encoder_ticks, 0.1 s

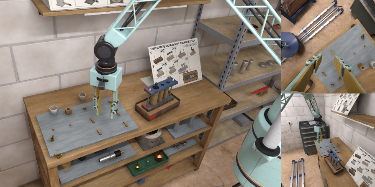R joints -51 48 100 -2 33 -80, 534 617 157, 0 -2 -100, 73 68 -1, 56. Torso joints 235. Camera -273 1015 947, 65 -47 -59, -51 -85 11
1466,2591,3183,2028,2428,1134,56,235

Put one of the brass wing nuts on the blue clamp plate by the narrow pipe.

1436,2621,3130,2039,2439,1104,56,235
